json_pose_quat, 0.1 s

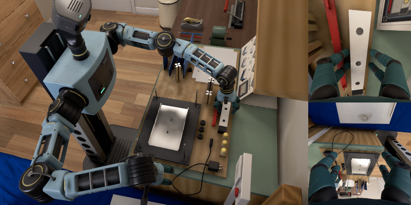R 441 -348 1005, -3 32 -95, -100 -9 0, 100, tips 19 -58 131, 19 58 131, -19 58 131, -19 -58 131. L 662 108 833, 14 0 -99, 99 0 14, 44, tips 19 30 131, 19 -30 131, -19 -30 131, -19 30 131. Base. Camera 588 -615 1793, -23 56 -79, 96 27 -9
{"right": {"position": [0.441, -0.348, 1.005], "rotation": [0.108, -0.727, 0.667, 0.119], "gripper": 0.100, "thumb": [0.019, -0.058, 0.131], "index": [0.019, 0.058, 0.131], "middle": [-0.019, 0.058, 0.131], "ring": [-0.019, -0.058, 0.131]}, "left": {"position": [0.662, 0.108, 0.833], "rotation": [0.050, 0.707, 0.704, 0.050], "gripper": 0.044, "thumb": [0.019, 0.030, 0.131], "index": [0.019, -0.030, 0.131], "middle": [-0.019, -0.030, 0.131], "ring": [-0.019, 0.030, 0.131]}, "base": [0.000, 0.000, 0.000]}

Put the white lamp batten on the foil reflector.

{"left": {"position": [0.662, 0.109, 0.833], "thumb": [0.019, 0.030, 0.130], "middle": [-0.019, -0.029, 0.131]}}
